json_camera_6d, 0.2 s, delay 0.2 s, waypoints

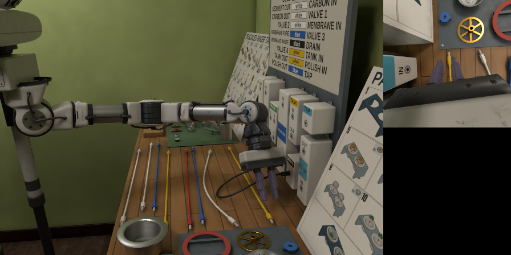R 203 177 841, 15 97 -19, -97 11 -22, 20. Base. Camera 505, -4 -95 -31
{"arm": {"position": [0.203, 0.177, 0.841], "rotation": [0.189, -0.218, -0.957, -0.970, 0.110, -0.216], "gripper": 0.020}, "base": [0.000, 0.000, 0.000]}

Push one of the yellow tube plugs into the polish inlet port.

{"arm": {"position": [0.203, 0.204, 0.849], "rotation": [0.193, -0.220, -0.956, -0.969, 0.110, -0.221], "gripper": 0.023}, "base": [0.000, 0.000, 0.001]}
